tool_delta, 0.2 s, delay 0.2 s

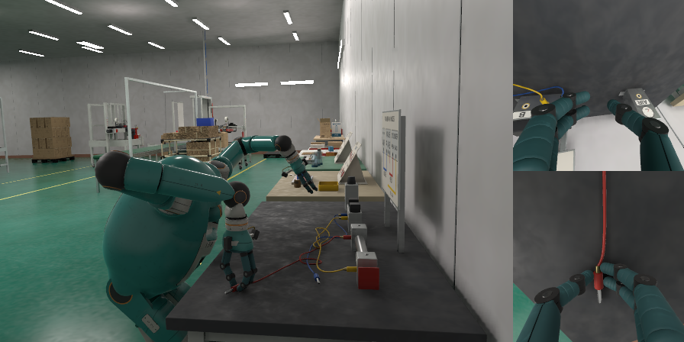R -61 421 1077, -1 100 0, 80 1 -60, 11, tips 0 -15 146, 12 11 147, -12 14 147. L 236 296 1839, 54 84 8, 13 -18 97, 24, tips 0 21 146, 12 -20 147, -12 -20 146. Base. Camera 438, 0 12 99, 100 3 0

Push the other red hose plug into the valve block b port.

R500500501500500500495t500506498i500494499m500496498 L500500500t500500500i500500500m500499500 B500500500
